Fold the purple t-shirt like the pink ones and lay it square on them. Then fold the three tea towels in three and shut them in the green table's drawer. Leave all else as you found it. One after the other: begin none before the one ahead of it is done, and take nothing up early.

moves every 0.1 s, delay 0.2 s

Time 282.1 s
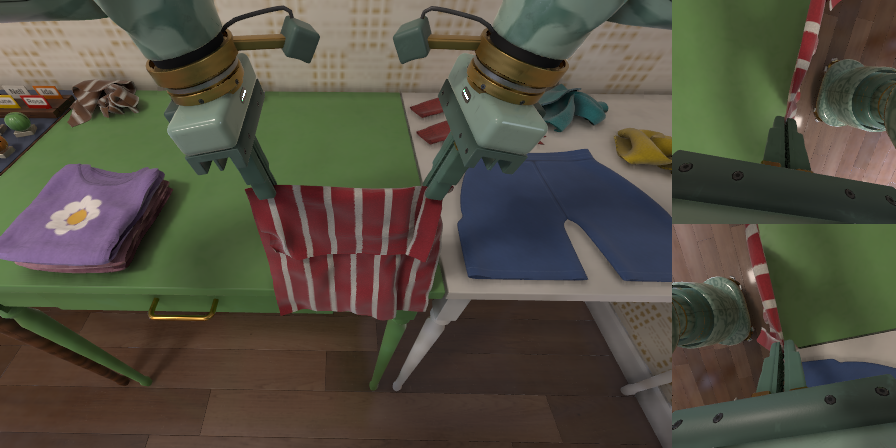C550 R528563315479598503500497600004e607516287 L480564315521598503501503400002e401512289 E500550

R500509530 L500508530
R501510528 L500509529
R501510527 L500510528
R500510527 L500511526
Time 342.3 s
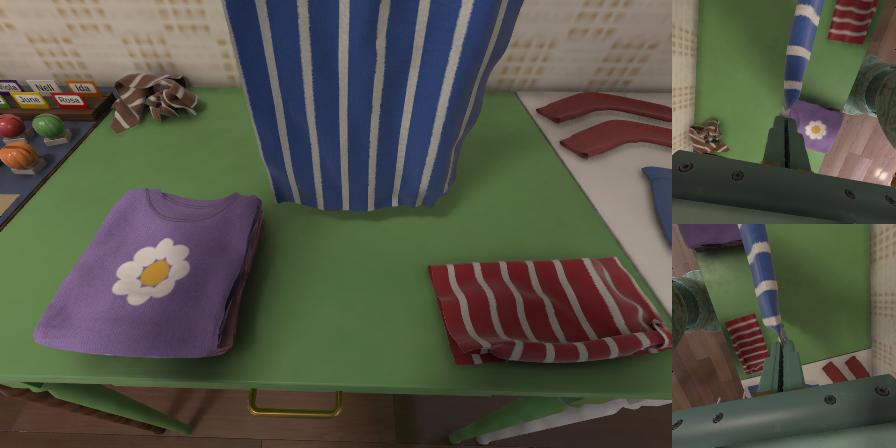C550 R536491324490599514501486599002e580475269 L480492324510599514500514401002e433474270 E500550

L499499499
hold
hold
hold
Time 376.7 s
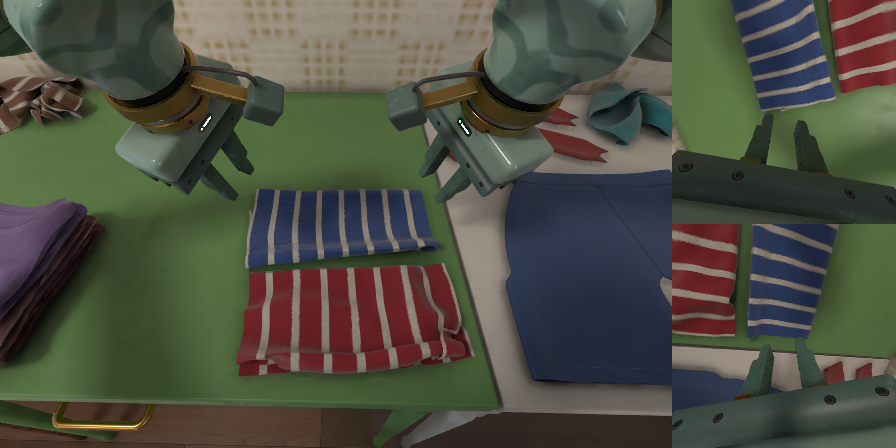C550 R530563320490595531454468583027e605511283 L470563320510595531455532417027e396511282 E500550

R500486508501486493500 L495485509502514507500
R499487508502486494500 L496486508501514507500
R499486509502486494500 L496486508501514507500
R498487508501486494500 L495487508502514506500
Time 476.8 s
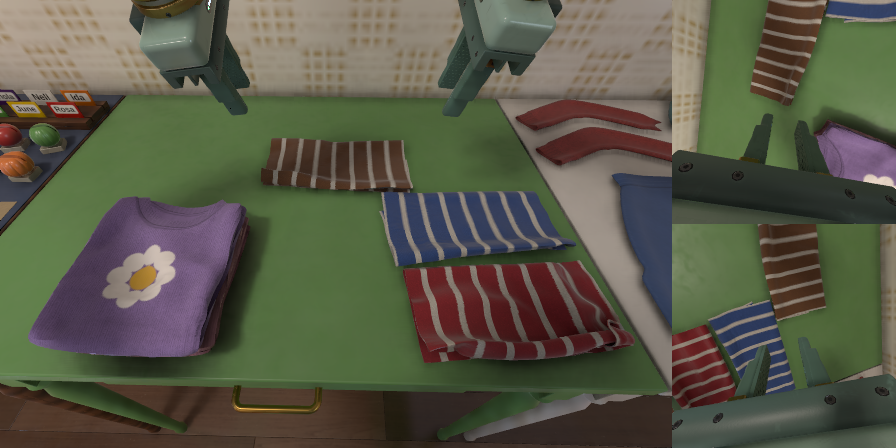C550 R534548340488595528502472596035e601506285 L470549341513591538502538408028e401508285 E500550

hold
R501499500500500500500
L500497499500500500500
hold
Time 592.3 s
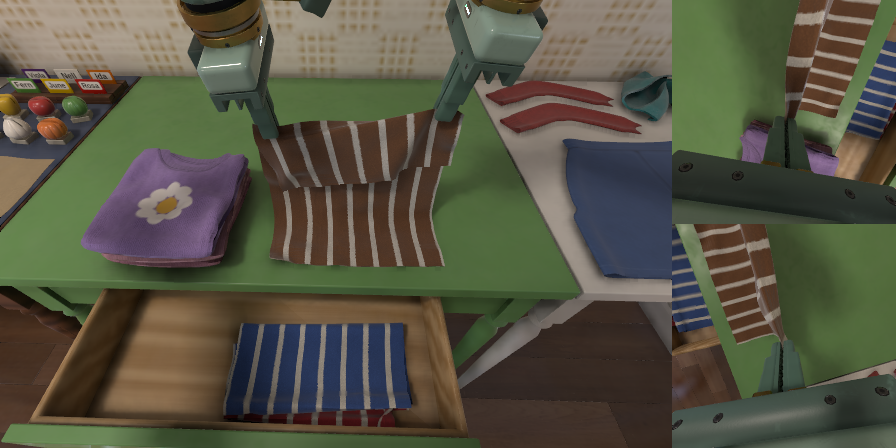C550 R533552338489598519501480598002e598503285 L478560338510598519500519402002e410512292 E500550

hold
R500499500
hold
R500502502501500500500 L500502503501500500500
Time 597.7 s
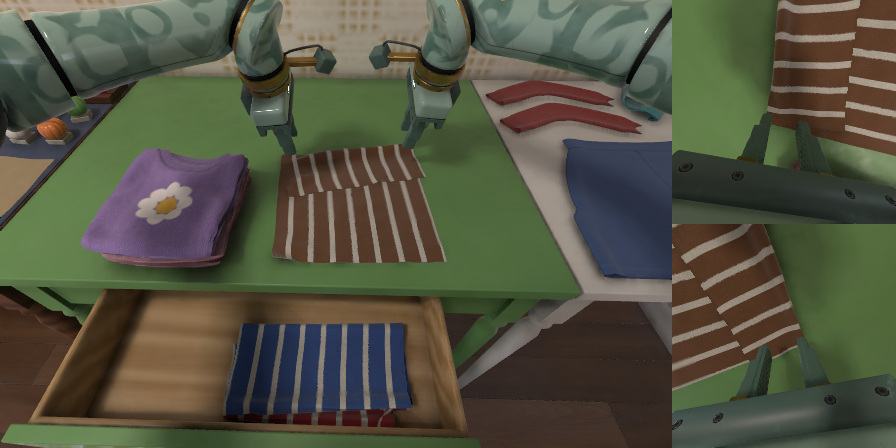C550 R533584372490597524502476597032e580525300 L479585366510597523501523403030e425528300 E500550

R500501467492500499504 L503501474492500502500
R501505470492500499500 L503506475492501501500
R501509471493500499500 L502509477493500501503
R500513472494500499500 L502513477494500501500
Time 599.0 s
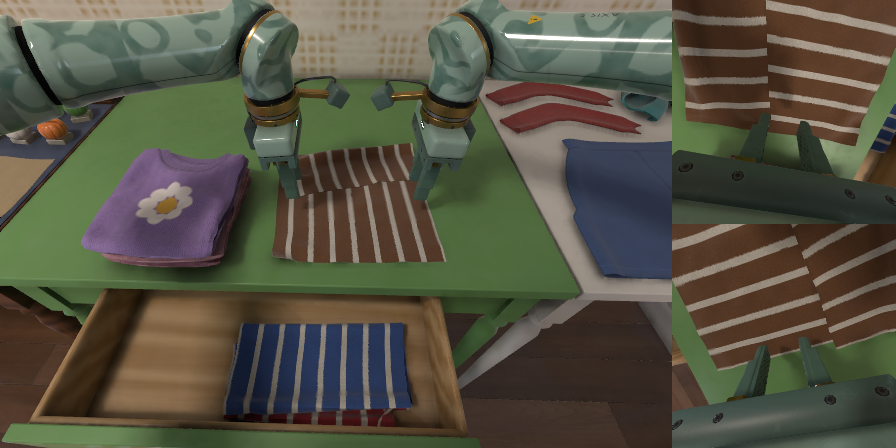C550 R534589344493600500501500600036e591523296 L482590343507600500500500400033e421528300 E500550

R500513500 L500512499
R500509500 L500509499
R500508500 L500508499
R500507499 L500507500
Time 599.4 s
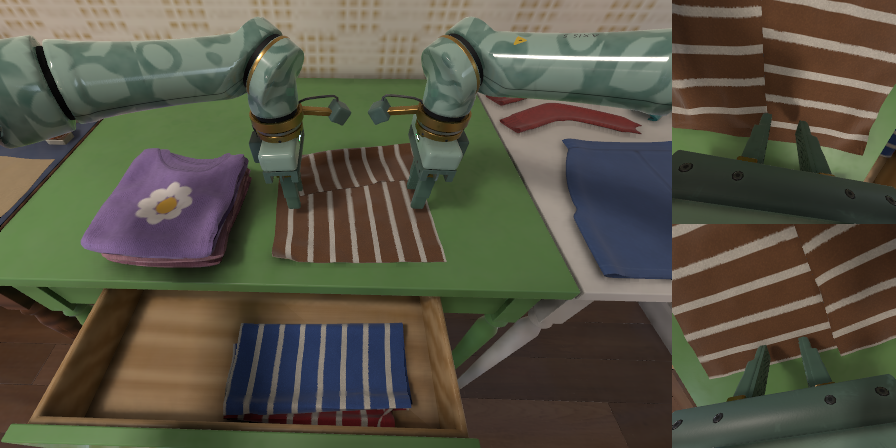C550 R534595344494600500501500600036e590526297 L482596343506600500500500400030e422531300 E500550

R500505499 L500505500
R500503499 L500503499
R500502500 L500502499
hold
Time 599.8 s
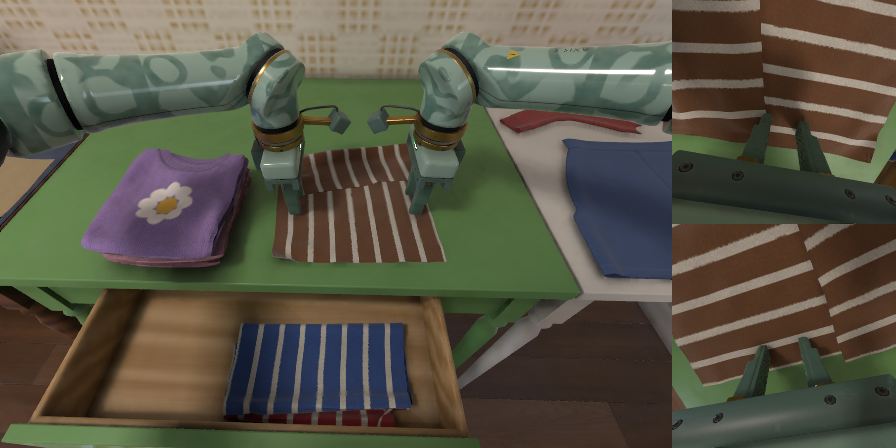C550 R534598344494600500500500600036e590527297 L482599343506600500500500400030e422533300 E500550

hold
R500501499500500500495 L500500500500500500496
hold
hold
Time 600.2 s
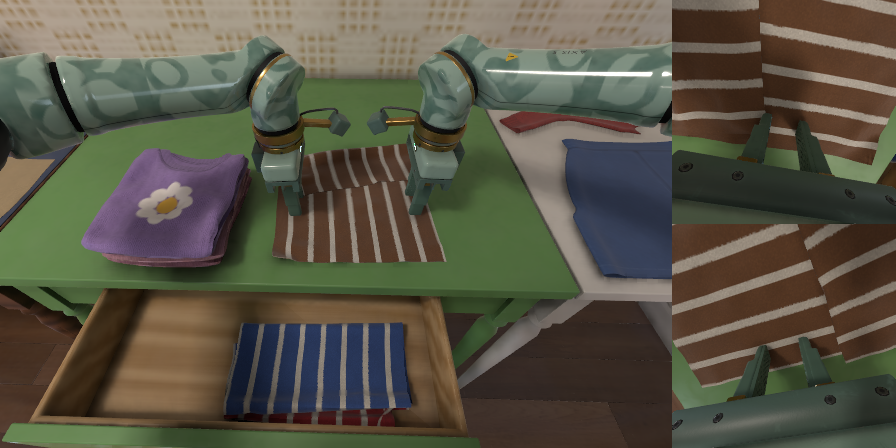C550 R534598345494600500501500600036e590528297 L482600343506600500500500400030e422533300 E500550

L500500499
R500501499500500500494 L500500499500500500495
hold
hold
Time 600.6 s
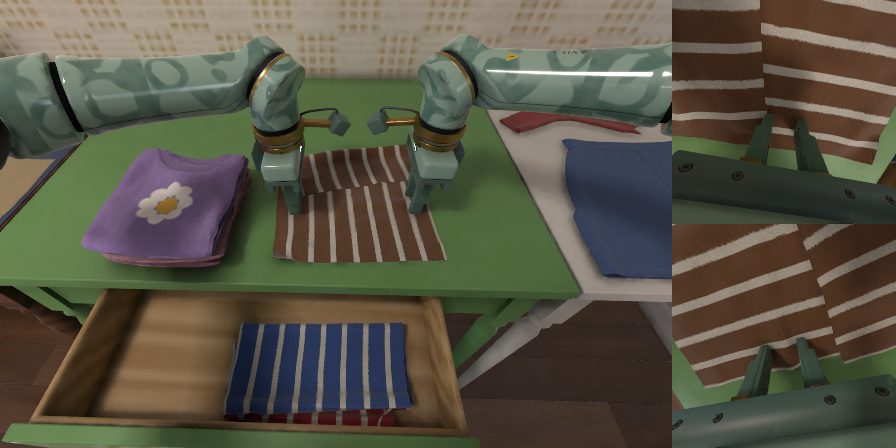C550 R534598345495600500500500600031e590528297 L482600343506600500500500400026e422533300 E500550

hold
R500501500499500500495 L500500499500500500496
hold
R500501499500500500500 L500500500
hold
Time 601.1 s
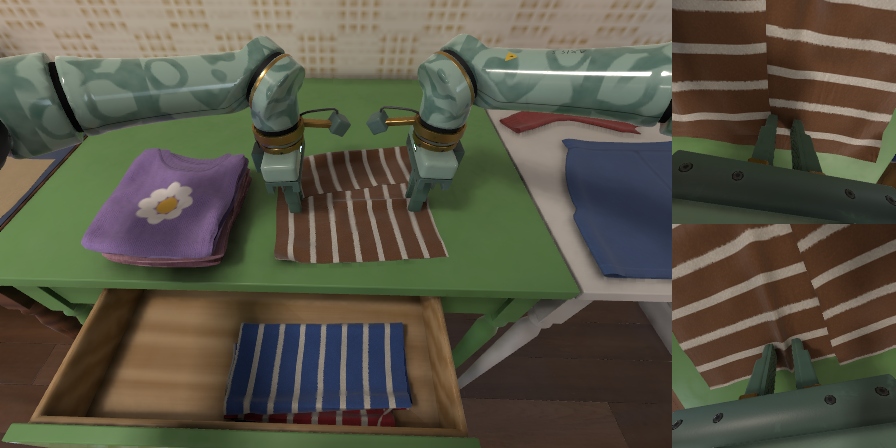C550 R533598345495600500500500600020e590528297 L482600343505600500500500400018e422533300 E500550

hold
R500501499500500500495 L500500499500500500495
hold
hold
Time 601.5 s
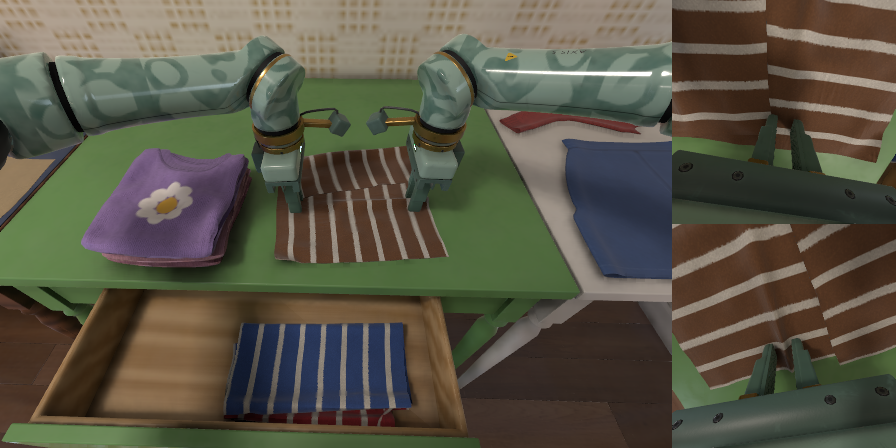C550 R533598345495600500500500600015e590528297 L482600343505600500500500400012e422533300 E500550

R500501500500500500495 L500500500499500500497
L500500500499500500497
hold
R500501499
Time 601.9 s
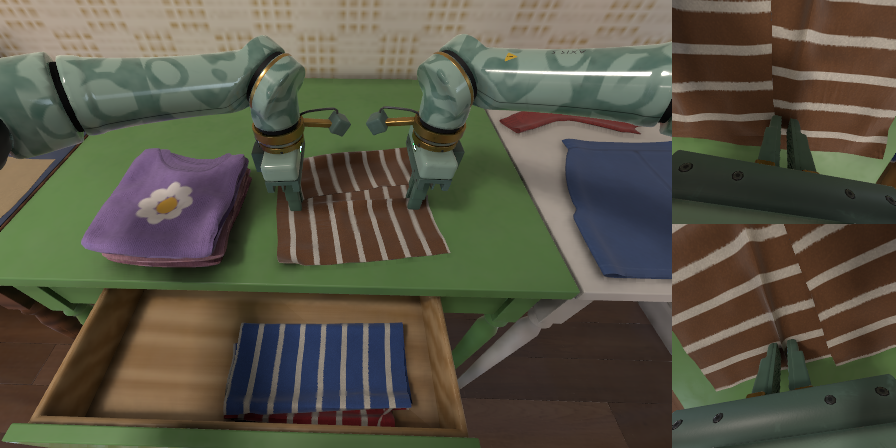C550 R533598345495600500500500600010e590528297 L482600343505600500500500400009e422533300 E500550

R500501499500500500497 L500500500500500500497
hold
hold
L500500499500500500505
R500501499500500500495 L500500499500500500495
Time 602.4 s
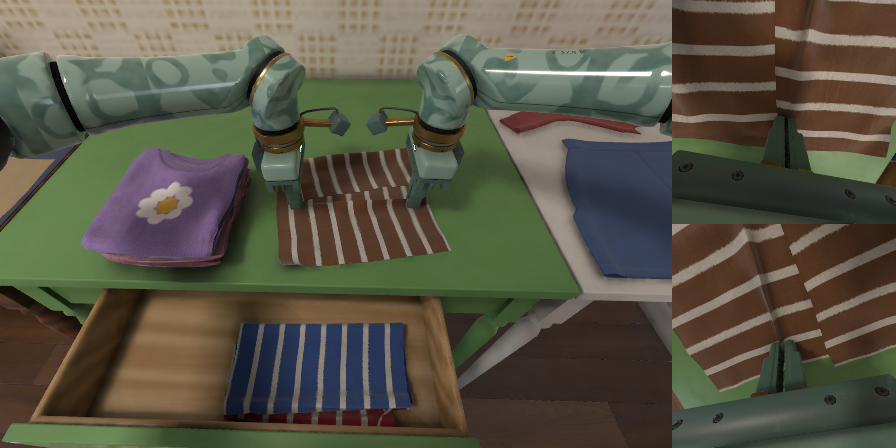C550 R533598345495600501500499600005e590528297 L482600343505600500500500400002e422533300 E500550

L500500500
hold
hold
hold
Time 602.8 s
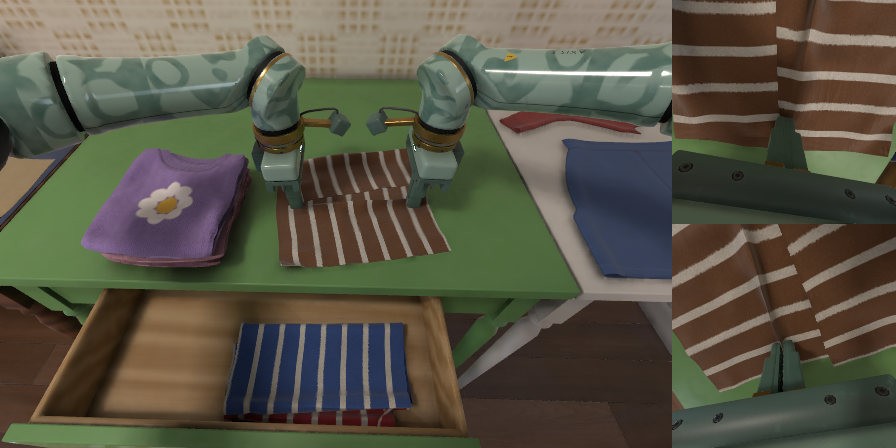C550 R533598345495600501500499600002e590528297 L482600343505600500500500400000e422533300 E500550

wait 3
L500496499501500500510
L501493498501500500509
L501492498
L501494497500500500513
L500495495
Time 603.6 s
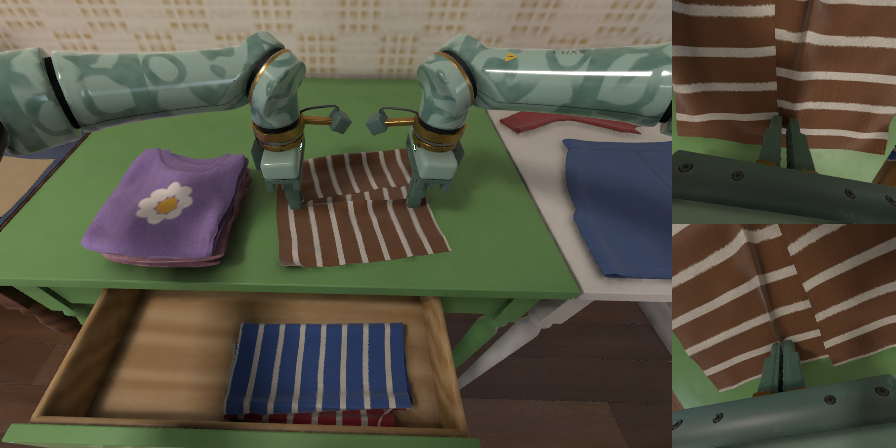C550 R533598345495600501500499600002e590528297 L482598342505600500500500400008e422532300 E500550

L500496493500500500509
L500498491
L501499491
L501501494
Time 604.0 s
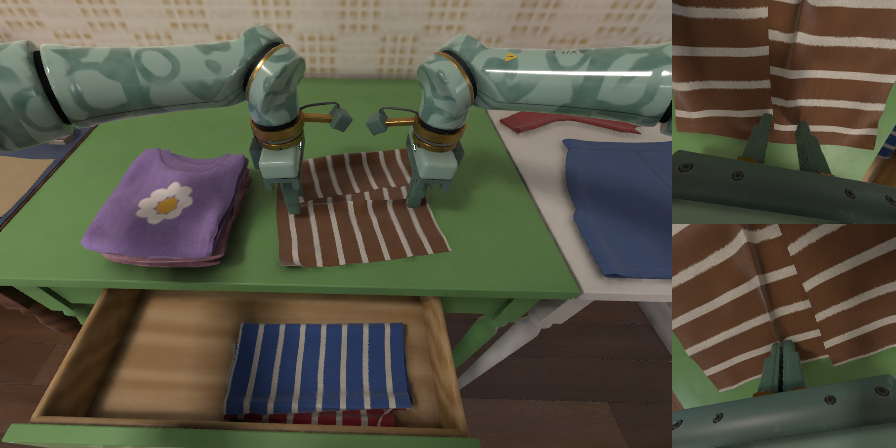C550 R533598345495600501500499600002e590528297 L483596340505600500500500400030e421531300 E500550

L500503496
L500505498
L500506499
L500506500
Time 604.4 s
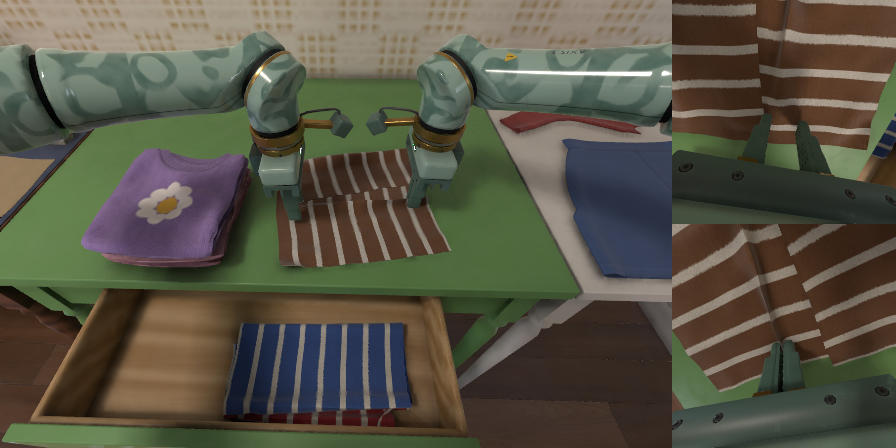C550 R533598345495600501500499600002e590528297 L483597338505600500500500400030e419531300 E500550

L500506500
hold
hold
hold
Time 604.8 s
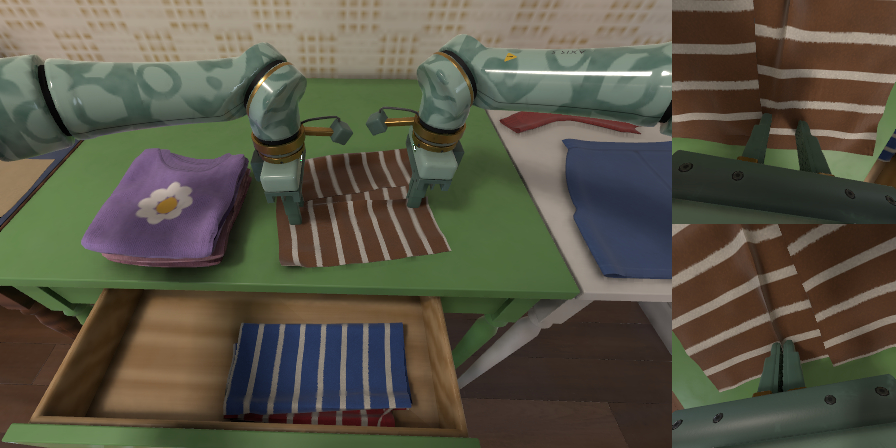C550 R533598345495600501500499600002e590528297 L483600338505600500500500400030e420533300 E500550

L500500499500500500495
hold
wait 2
L500500500499500500496
hold
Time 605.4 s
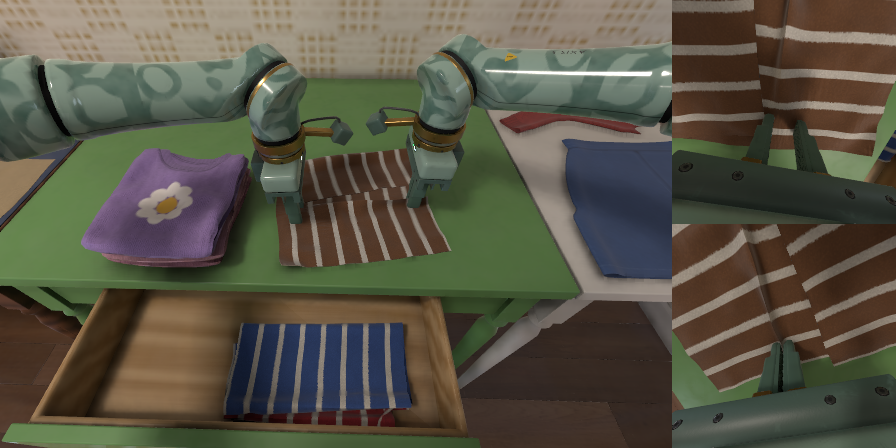C550 R533598345495600501500499600002e590528297 L483600338505600501500501400025e420533300 E500550

hold
hold
L500501500500500500496
hold
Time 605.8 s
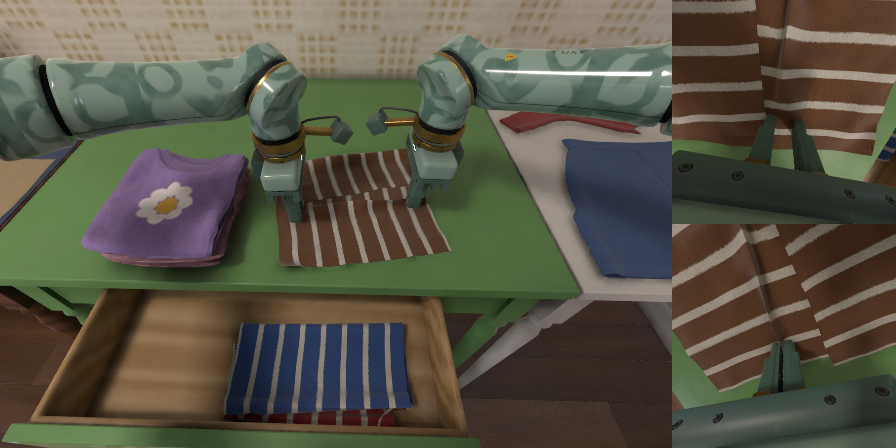C550 R533598345495600501500499600002e590528297 L483600338505600500500500400021e420533300 E500550

hold
hold
L500500499500500500495
hold
hold
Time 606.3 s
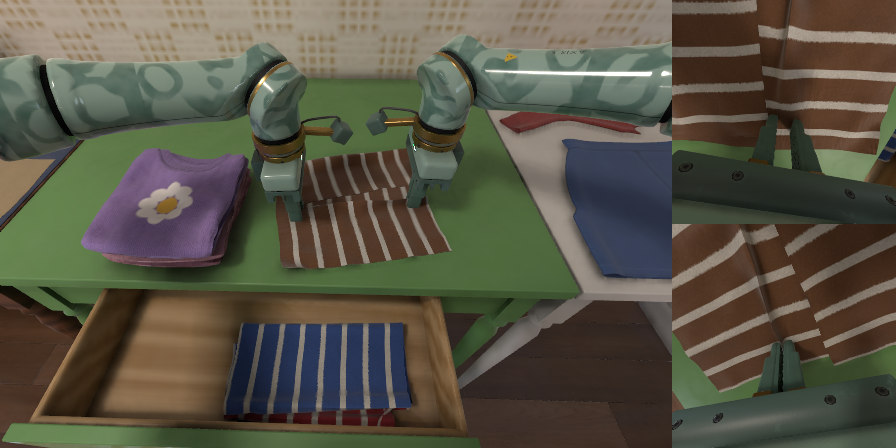C550 R533598345495600501500499600002e590528297 L483600338505600500500500400017e420533300 E500550

hold
L500501499500500500497
hold
hold
hold
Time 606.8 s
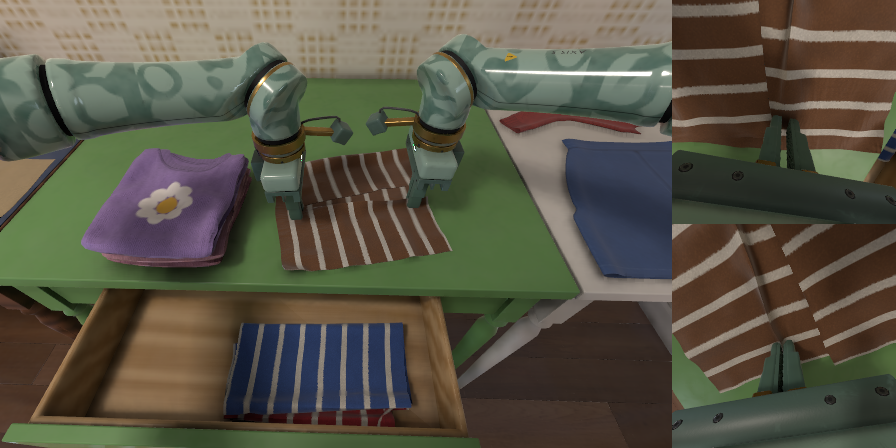C550 R533598345495600501500499600002e590528297 L483600338505600500500500400008e420533300 E500550

L500500500500500500497
hold
L500501499500500500506
hold
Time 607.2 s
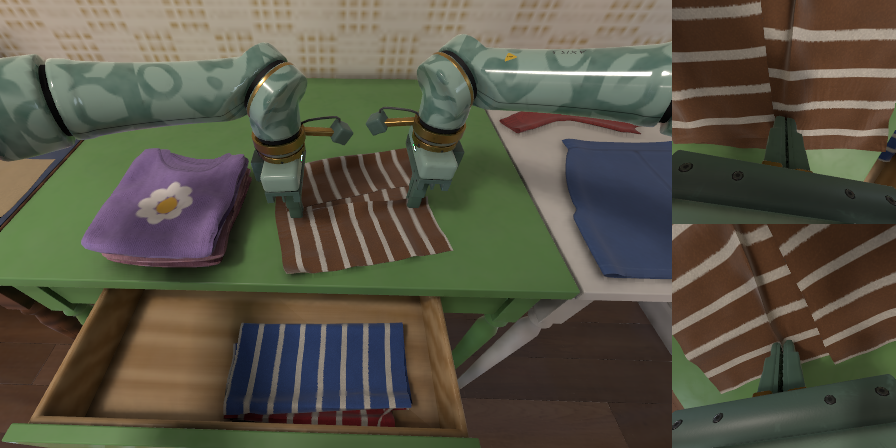C550 R533598345495600501500499600002e590528297 L483600338505600500500500400001e420533300 E500550

L500500500500500500495
hold
hold
hold
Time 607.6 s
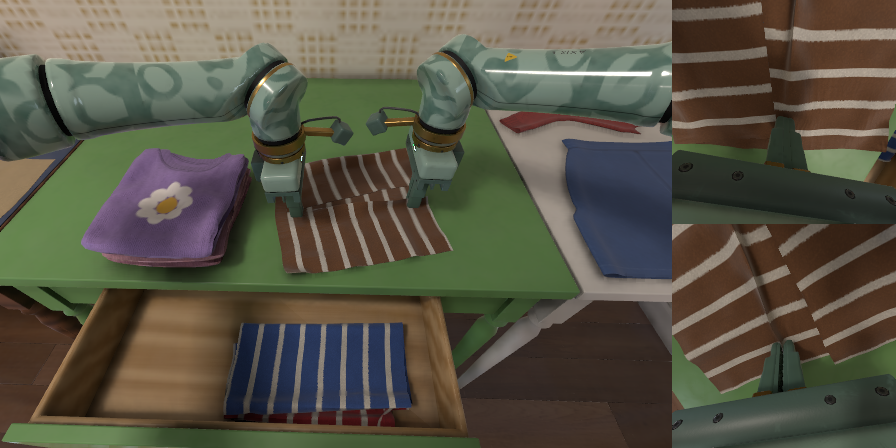C550 R533598345495600501500499600002e590528297 L483600338505600500500500400000e420533300 E500550

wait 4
R500498499 L500497499500500500510
R500495498 L500494499501500500509
R500493498 L500492499
R499492498 L499492499501500500508
R499492499 L499493499
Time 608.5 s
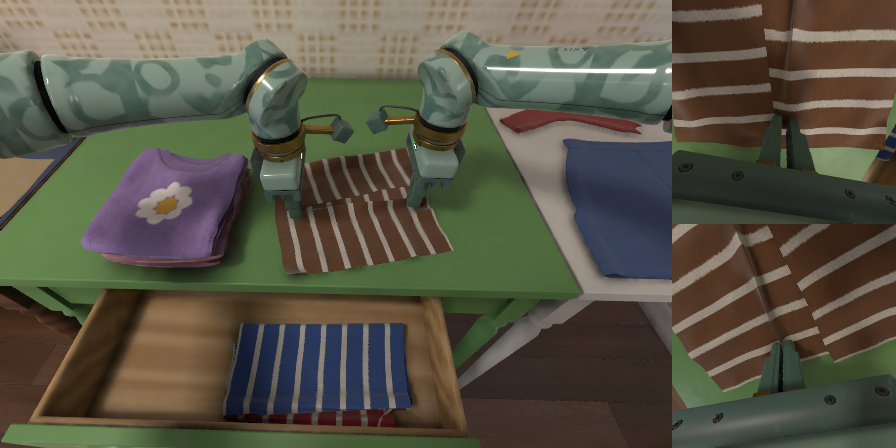C550 R533597344495600500500500600002e590527297 L483598338505600501500501400008e419532300 E500550

R499492499 L500494499501500500512
R499492498 L500495499
R499492498 L500495499501500500514
R499491498 L500495499
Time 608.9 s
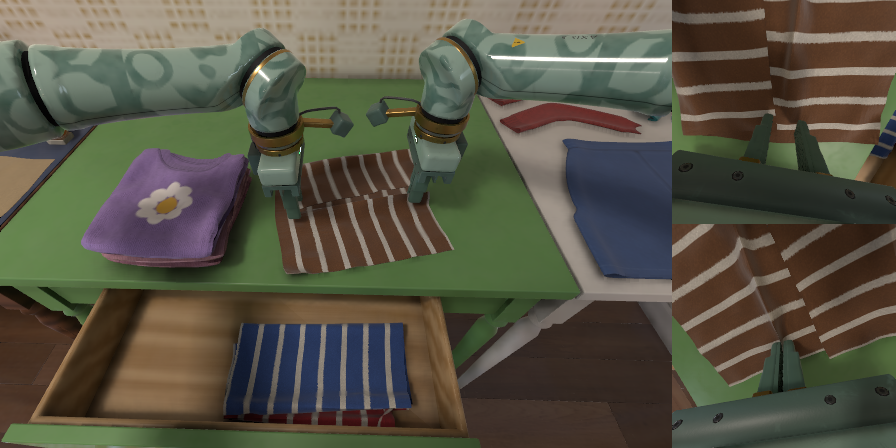C550 R533594344495600500500500600002e590525297 L483596337505600502500502400028e419530299 E500550

R499492498 L500496499501500500500
R500495499 L500497499
hold
hold
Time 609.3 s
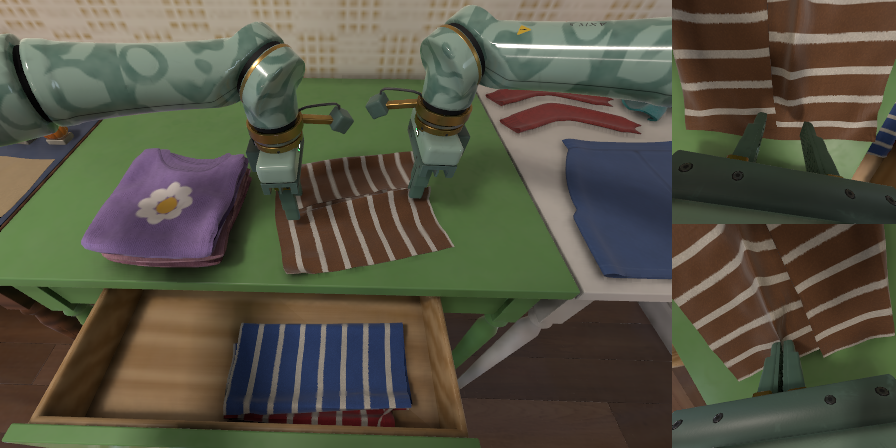C550 R533591343495600501500499600002e590523296 L483594337505600504500504400042e418529299 E500550

hold
hold
R500499499500500505500 L504502497499492499496
R500498499500500509500 L507503495499485499493
R501498500500500509500 L507504495499486500500
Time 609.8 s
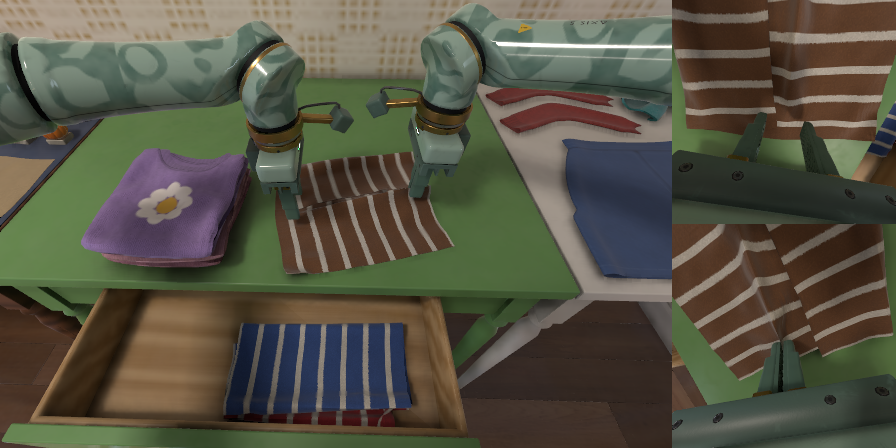C550 R533591343494600500500500600002e590523296 L483594337505600503501503400042e418529299 E500550

R500498500500500506500 L505504497500490500500
R499499499500500503500 L502505498
L501505499
L500506500500500500500
